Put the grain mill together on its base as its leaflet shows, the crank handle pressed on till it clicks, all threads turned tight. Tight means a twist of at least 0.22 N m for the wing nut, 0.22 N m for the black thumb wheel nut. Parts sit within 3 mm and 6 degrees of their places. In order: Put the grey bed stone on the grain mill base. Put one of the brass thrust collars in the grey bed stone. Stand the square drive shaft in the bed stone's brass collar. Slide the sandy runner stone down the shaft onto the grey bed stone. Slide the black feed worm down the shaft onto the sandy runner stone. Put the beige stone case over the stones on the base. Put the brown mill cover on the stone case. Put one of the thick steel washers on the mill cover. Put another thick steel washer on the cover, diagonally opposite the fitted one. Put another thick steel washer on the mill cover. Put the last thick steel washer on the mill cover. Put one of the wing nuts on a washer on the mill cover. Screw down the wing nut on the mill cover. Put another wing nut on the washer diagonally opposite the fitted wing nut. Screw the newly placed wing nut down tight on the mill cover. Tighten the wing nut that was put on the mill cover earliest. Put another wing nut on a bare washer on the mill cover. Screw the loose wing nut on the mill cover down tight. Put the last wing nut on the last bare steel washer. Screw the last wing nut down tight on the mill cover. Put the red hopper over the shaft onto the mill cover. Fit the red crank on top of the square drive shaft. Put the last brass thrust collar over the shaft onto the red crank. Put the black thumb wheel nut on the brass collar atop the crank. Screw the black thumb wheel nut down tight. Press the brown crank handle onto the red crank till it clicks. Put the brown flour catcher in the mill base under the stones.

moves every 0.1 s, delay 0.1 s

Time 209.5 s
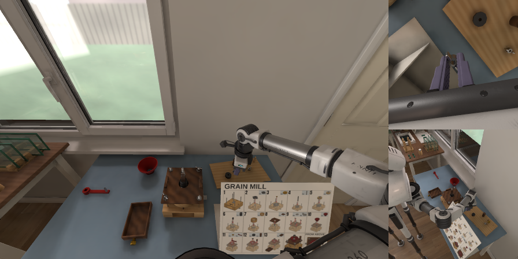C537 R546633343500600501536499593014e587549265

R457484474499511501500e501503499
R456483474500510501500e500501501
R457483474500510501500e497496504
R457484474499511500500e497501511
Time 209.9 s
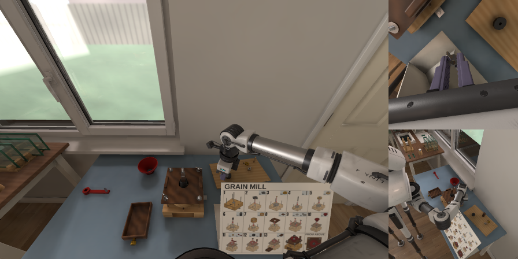C537 R528625332500600501550500587014e587548265

R456489474499511500500e496503516
R457497475500510501500e493497518
R466515480500508501500
R477530486500506501500
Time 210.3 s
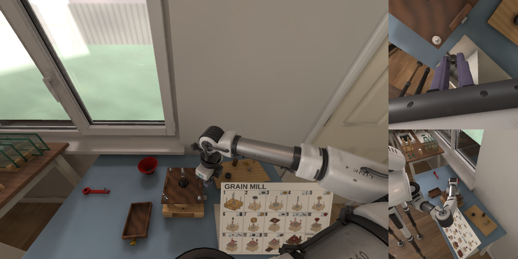C537 R510623321500600500562500578014e585548273

R488532493
R496523498500501500500
R500512499
hold
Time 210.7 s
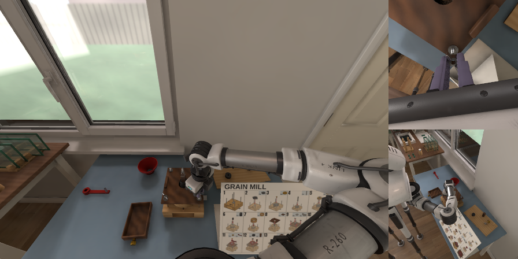C537 R506634318500600500565501576014e584552277

R500500500
hold
hold
R500502501
R500505501
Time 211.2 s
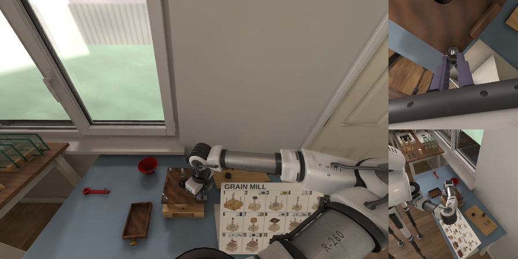C537 R506635318500600500565500576014e584552278

R500506500
R500506500
R500506500
R500506500
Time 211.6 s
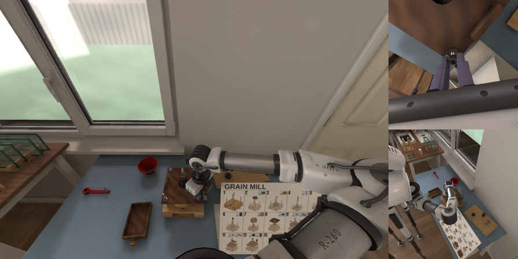C537 R506637318500600500565500576014e584553279

R500506500
R500506500
R500506500
R500505500
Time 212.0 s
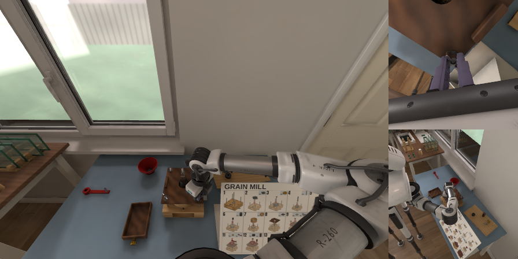C537 R506640318500600500565500576014e584554279

hold
hold
R500501501500519501500
R500501501500539501500
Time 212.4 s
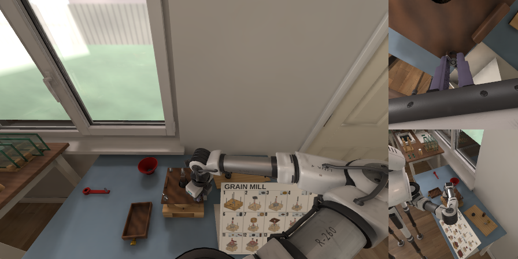C537 R506640318499600499572501569014e584555279

R500501501500548500500
R500501501500548500500
R500501501500548500500
R500501501500546500522
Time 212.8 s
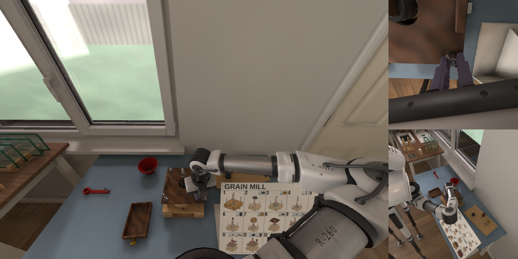C537 R506640318499600499600501508014e583553280

R500501501500530500500
hold
hold
hold
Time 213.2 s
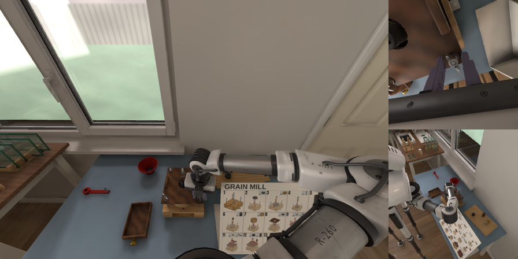C537 R506641318499600499598500482036e583552280

hold
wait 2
R494500491500497500500
R487499482500494500500
R483499483500493500500
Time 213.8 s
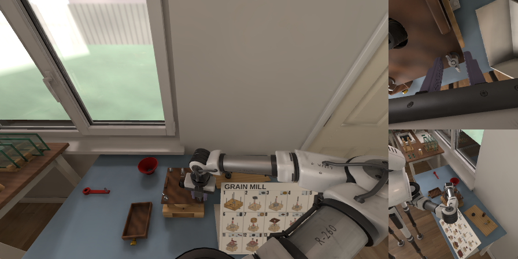C537 R505641316499600499599500484036e582552280

R482500490500493500500
R482500501500493500500
R483500510500493500500
R489500519500492500500
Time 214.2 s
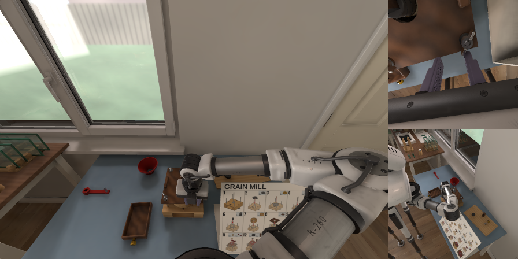C537 R498640313500600499600500495036e578552288

R496501524500492500500
R504501524500493500500
R511500519500493500500
R516500510500492500500
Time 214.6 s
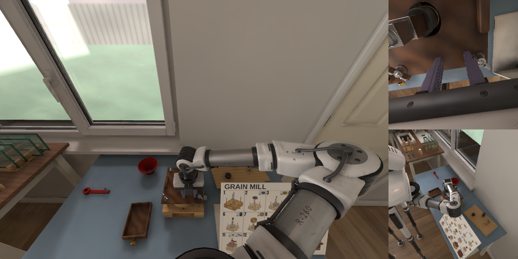C537 R497641322500600499600500506036e577553291

R519500501501492500500
R519500491501493500500
R517500483500493500500
R510500476500493500500
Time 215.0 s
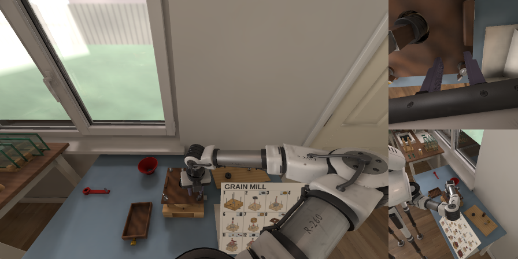C537 R504640321499600500599501516036e582553282

R503500473500493500500
R495500475499492500500
R489500482499492500500
R483501491500493500500
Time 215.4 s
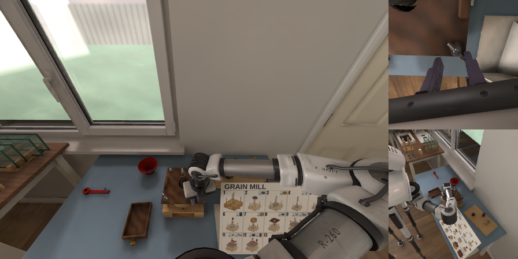C537 R504640311499600499596501527036e583552279

R481501500500493500500e489505522
R481500509500493500500e487507525
R485500518500493500500
R492500523500492500500
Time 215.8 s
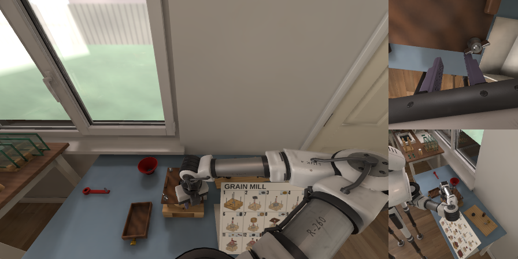C537 R497640312500600500593500537037e579554288

R499500523500492501500
R508500518500493500500
R515500512500493500500
R520500502500492500500
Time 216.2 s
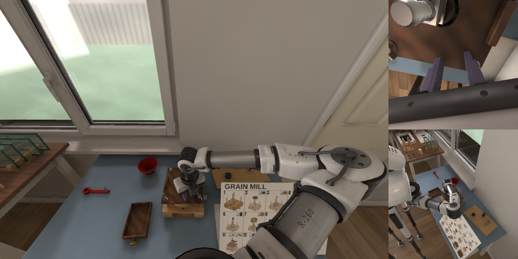C537 R498640321500600499588501547036e579555289

R522500493500492500500
R519501483500493500500
R515501477500493500500
R508500475500493500500
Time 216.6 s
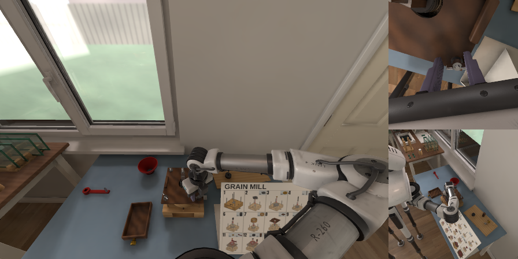C537 R506641317499600499583501556036e584554278

R502500479500493500500
R498500487
hold
hold
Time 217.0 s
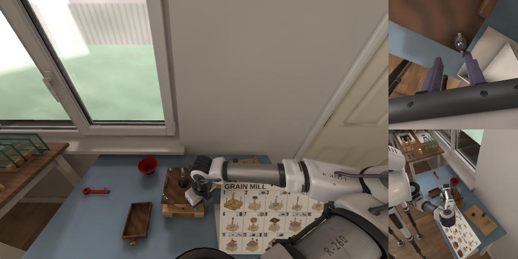C537 R507641310499600499578501563037e585553275

hold
R500499498495499500500
R499499496491498500500
R492499495493496500500
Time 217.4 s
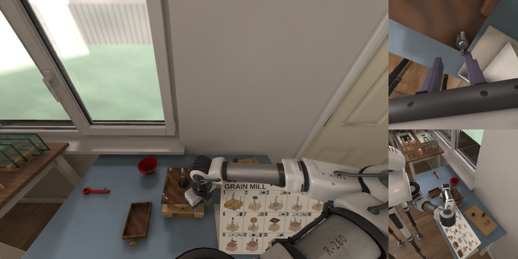C537 R507640309499600495577504563036e585554277

R485500495497495500500
R480500501499493500500
R479500509500492501500
R482500516500492501500
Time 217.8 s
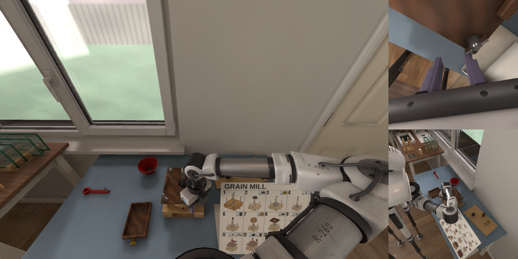C537 R501640309500599490572507569037e581554285

R487500520500492501500
R497500521500493501500
R506501519501493501500
R515501512501493501500
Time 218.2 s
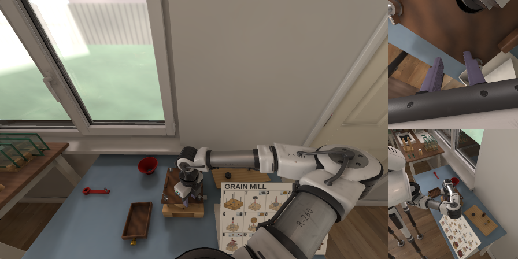C537 R497640316500599490564508576036e578556290

R521500505500492501500
R525500495500492501500
R525500487500493500500
R519500481500493500500
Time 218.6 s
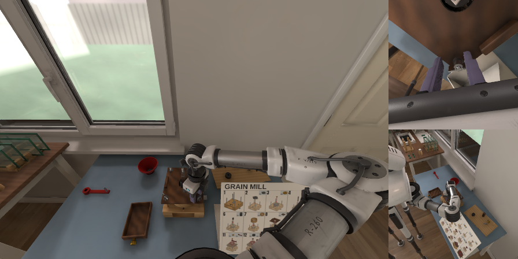C537 R505640317499600491555508583036e584556281

R512500479500493500500
R501500479500493500500
R492500482500493500500
R484500489499492501500
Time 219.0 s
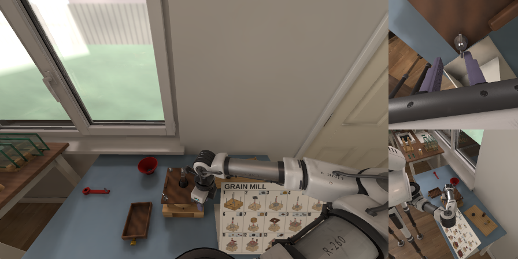C537 R509640309500600491546508588037e586555275

R479500497499492501500
R477500506500493501500
R479500512500493501500
R486500516500493501500
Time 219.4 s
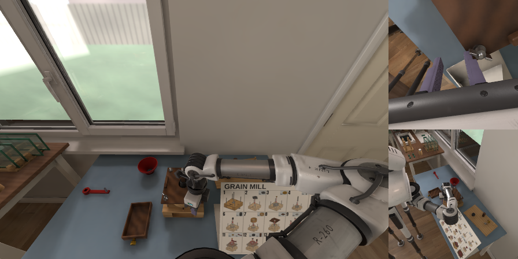C537 R501640309500600490536509593036e581556285

R495501519500492501500e495507512
R506501517500492501500e501507501
R515500513500493501500
R522500506500493500500
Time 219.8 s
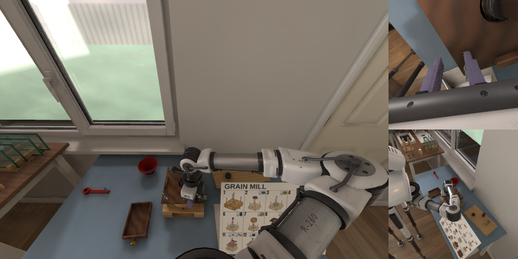C537 R500641316500599490526510596036e581559286

R523500500501493500500
R514501502506496500500
R504502505509499500500
R498502505507500500500
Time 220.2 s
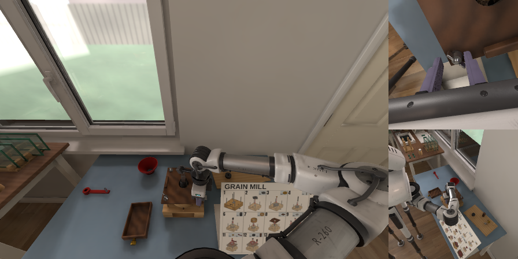C537 R507641317499600495518505598036e585558280

R498501502
R499500500
hold
R500500500500500500464
